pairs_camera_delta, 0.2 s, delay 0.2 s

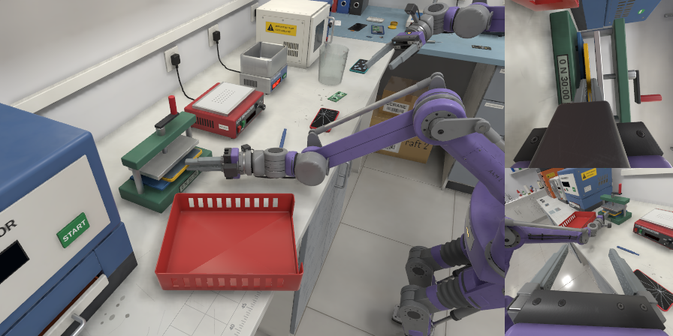R 366 -295 1010, -75 63 -20, -45 -28 85, 80. L -173 -9 986, -100 2 6, -6 -80 -60, 8. Camera 670, 0 -78 -62

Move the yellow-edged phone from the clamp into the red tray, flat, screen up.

R: position x=+0 y=+0 z=+0 | L: position x=+25 y=-3 z=-18 rotation rx=-2.7 ry=+2.9 rz=-3.7 grip=-8
